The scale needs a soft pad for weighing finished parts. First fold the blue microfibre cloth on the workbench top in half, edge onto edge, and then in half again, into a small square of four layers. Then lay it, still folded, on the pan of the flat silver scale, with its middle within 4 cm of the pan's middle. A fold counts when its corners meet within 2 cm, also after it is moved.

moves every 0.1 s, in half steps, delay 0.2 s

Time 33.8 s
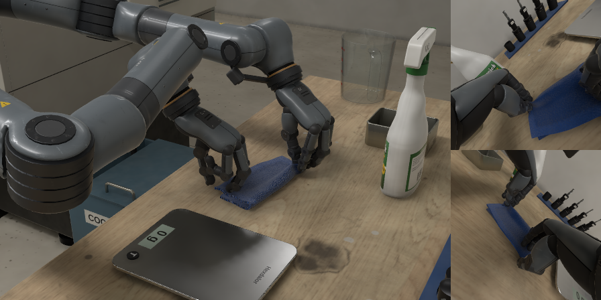C527 R495624481501600500591499459026t516525623i525567625m506568624r487540567e449574404 L532622492497600501426497567000t516462624i524447626m506445625r487452621e439571552

R500504500496500495500m500502501
R500504500495500491500t500502500i500499500m500499501e505490503
R502504499t501504500m500499500
R503502497499500498500t501513497i500494499m500495498r500500498
R505502496t500503500i500497500m500496500r500500501
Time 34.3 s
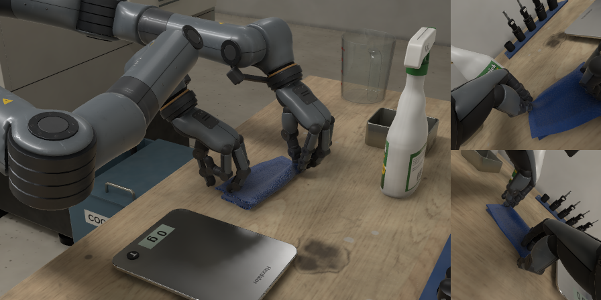C527 R496624481505600498591495459024t517527623i525567624m506567624r487540567e450573404 L532622492497600501426497567000t516462624i524447626m506445625r487452621e439571552

R506502498t500501501i500497501m500497501r500500501
R506500498t500498502i500498501m500498502r500500501
R506500498501500502500t500502501i500497501m500497501
R507502496501500504500t500504500i500496500m500496500
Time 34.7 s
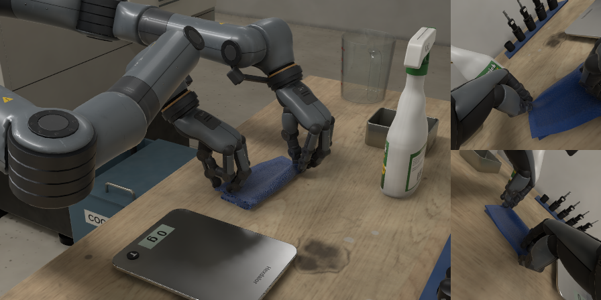C527 R497624480505600498591494459014t517531623i525562624m506562624r487540567e450573404 L532622492497600501426497567000t516462624i524447626m506445625r487452621e439571552

R507502496t501511497i500495499m500496499r500500499
Rt502524491i499489496m500490496r500500497
R500502500501500502500t503529487i499486495m500487494
Rt503525487i499486494m500488494r500500497
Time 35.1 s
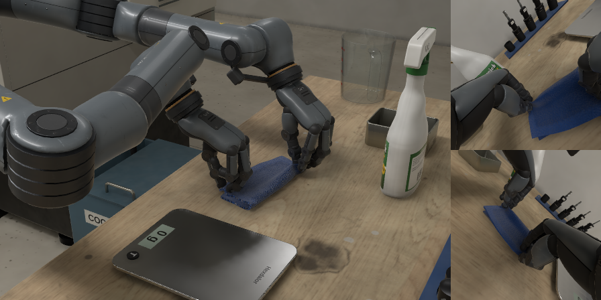C527 R498624480504600498591496459002t518539622i524557624m506557623r487540566e450572404 L532622492497600501426497567000t516462624i524447626m506445625r487452621e439571552

Rt504521488i499485493m500490495r500500497
R500500500t504520489i499484493r500500497
R500490500t504520488i499483492m500491495r500500497
R502480499t504521488r500500497
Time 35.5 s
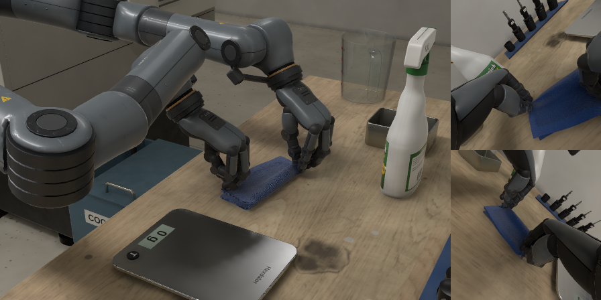C527 R498624480503600499591497459000t517550618i524555624m506550620r487540562e450572404 L532622492497600501426497567000t516462624i524447626m506445625r487452621e439571552

R507470496i499482492m500491495
R511464494r500501497
R509476495
Rt505521488m500490495
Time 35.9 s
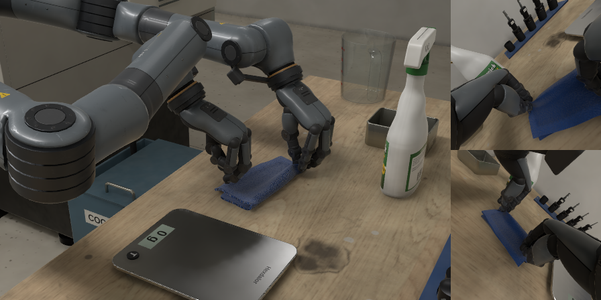C527 R499618479503600498591497459000t517551618i524555624m506549620r487541558e450570403 L532622492497600501426497567000t516462624i524447626m506445625r487452621e439571552

Rt500492505i500497500m500502504r500499509
Ri500497501
R498500501t500486504i500502500m500509503r500499506
R493504504t499482502i501510500m500514501r500500503
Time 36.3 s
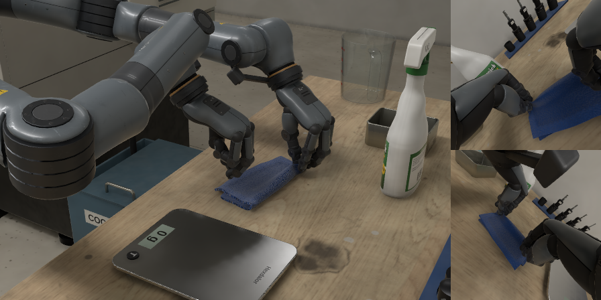C527 R500617479503600498591497459000t517548621i524557626m506550623r487540564e450569403 L532622492497600501426497567000t516462624i524447626m506445625r487452621e439571552

R488508508499500498500t499479502i501512499m500517501
R486512509m500512500
R487514506
R491512505
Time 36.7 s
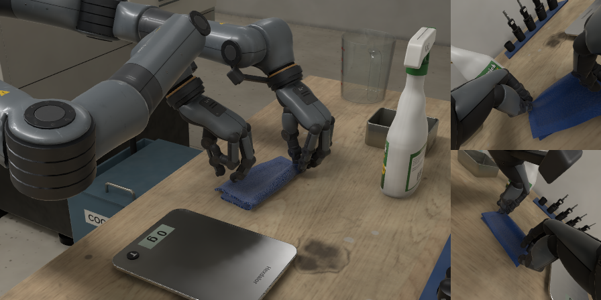C527 R498619480504600498591496459020t517529624i525566625m506565624r487540567e450570403 L532622492497600501426497567000t516462624i524447626m506445625r487452621e439571552

R496510501
R500512500
R500514500
R500516500
